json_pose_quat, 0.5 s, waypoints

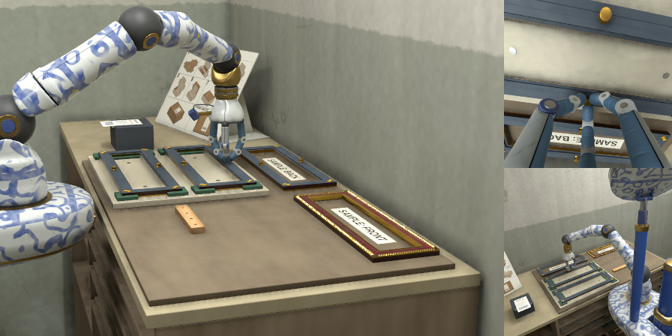R 589 217 57, 0 0 -100, 35 94 0, 7, tips 0 -12 146, 10 6 146, -10 6 146. Base. Camera 43 -1785 554, 28 93 -25, 96 -29 0
{"arm": {"position": [0.589, 0.217, 0.057], "rotation": [0.000, 0.180, 0.984, -0.001], "gripper": 0.007, "thumb": [0.000, -0.012, 0.146], "index": [0.010, 0.006, 0.146], "middle": [-0.010, 0.006, 0.146]}, "base": [0.000, 0.000, 0.000]}

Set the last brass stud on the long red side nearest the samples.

{"arm": {"gripper": 0.013, "thumb": [0.000, -0.014, 0.146], "index": [0.013, 0.007, 0.146], "middle": [-0.013, 0.007, 0.146]}}
